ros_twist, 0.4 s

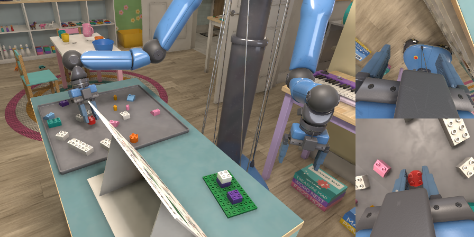R 480 -523 853, 23 35 -91, 83 -56 0, 30. L 491 227 866, 0 0 -100, 0 -100 0, 94. Base. Camera 1198 21 1394, -82 -23 -53, -29 96 4

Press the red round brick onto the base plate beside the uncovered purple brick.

right_twist: {linear: {x: 0.013, y: 0.207, z: 0.048}, angular: {x: 0.00, y: 0.00, z: -0.10}}
right_gripper: {position: 0.000}
left_twist: {linear: {x: 0.000, y: 0.000, z: 0.000}, angular: {x: 0.00, y: 0.00, z: 0.00}}
left_gripper: {position: 0.094}
cmd_vel: {linear: {x: 0.000, y: 0.000}, angular: {z: 0.000}}
